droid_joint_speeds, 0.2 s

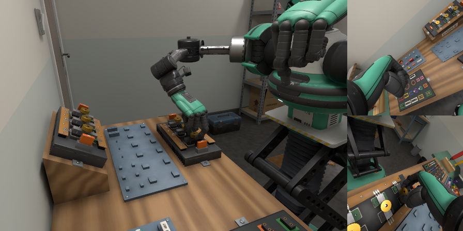R joints 97 43 -92 98 122 -73 -71, 431 -63 68, 0 -1 -100, -51 86 -1, 17, tips 15 33 123, 24 64 125, 5 64 124, -10 40 62, -21 39 56. L joints 125 73 -78 123 89 -93 50, 431 243 305, 0 0 -100, -100 1 0, 0, tips 21 -44 81, 17 -48 125, 6 -43 74, -10 -40 66, -22 -38 60. Torso joints 224. Base. Camera 736 500 387, -36 -85 -38, -92 39 0

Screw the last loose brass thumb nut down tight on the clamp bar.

[0.06, 0.41, -0.08, 0.56, -0.43, 0.74, 1.27, 0.98, 0.000, 0.000, 0.000, -0.002, -0.006, -0.001, 0.001, -0.007, 0.000, 0.000, 0.000, -0.007, 0.001, 0.003, -0.008, 0.00, 0.00, 0.00, 0.00, 0.00, 0.00, 0.00, 1.00, 0.000, 0.000, 0.000, 0.000, 0.000, 0.000, 0.000, 0.000, 0.000, 0.000, 0.000, 0.000, 0.000, 0.000, 0.000, 0.000, 0.000, 0.000, 0.00]
